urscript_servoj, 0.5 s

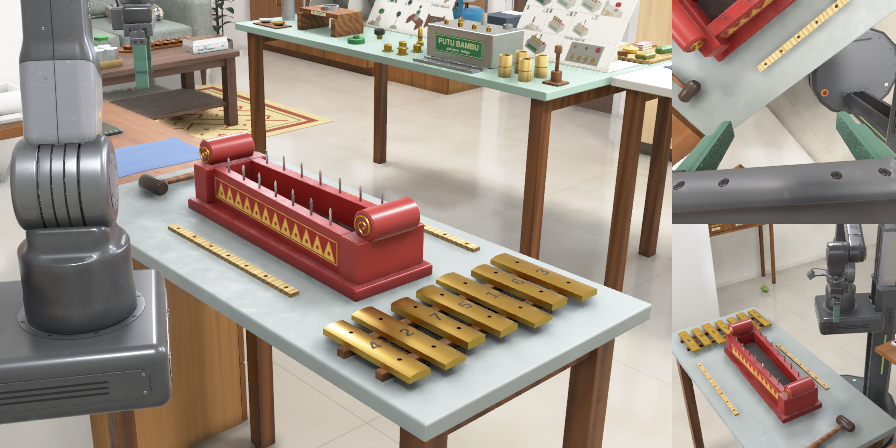R joints -86 23 84 0 73 88, 159 443 1096, 0 0 -100, -5 -100 0, 110. Torso joints 476. Base. Camera 187 -1141 1441, 18 91 -37, 98 -19 -1
servoj([-1.4927, 0.3949, 1.4732, 0.0003, 1.2758, 1.5424])
rq_move(0)
set_torso([0.476])
set_base([0.000, 0.000, 0.0000])

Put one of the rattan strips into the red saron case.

servoj([-1.2581, 0.5203, 1.4166, 0.0044, 1.2064, 1.5537])
rq_move(56)
set_base([0.000, 0.000, 0.0001])
